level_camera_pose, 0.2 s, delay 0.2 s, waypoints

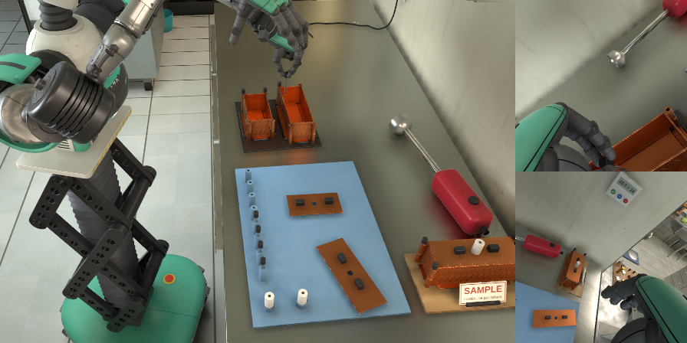R 21 412 777, 0 100 0, 98 0 -18, 96, tips 15 -12 123, 21 106 124, 4 106 125, -13 107 122, -28 104 102. L 97 791 1299, 0 100 0, -99 0 -13, 3, tips 15 -37 124, 24 -54 125, 6 -56 126, -10 -43 56, -22 -42 51. Base. Camera 990, 1 68 73, 100 -1 0
R505603444500600500598500482096t500500500i500500500m500500500r500500500l500500500 L524698575500600500401500487003t500500500i500500500m500500500r500500500l500500500 B500500500

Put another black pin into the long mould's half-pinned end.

L529702596500600500401500488000t501489496i499505498m500508497l501501501 B500501500
